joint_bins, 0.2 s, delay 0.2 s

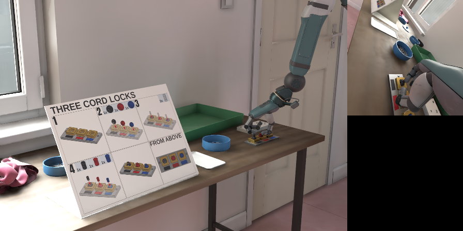R joints -5 43 124 -27 -3, 550 60 27, 4 -3 -100, 99 14 4, 8, tips 18 30 106, 18 64 108, 6 43 74. Torso joints 605. Base. Camera 551 1752 563, 18 -95 -27, -98 -18 0

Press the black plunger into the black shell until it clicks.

128 127 129 126 128 23 128 128 128 128 128 128 128 128 128 128 128 128 128
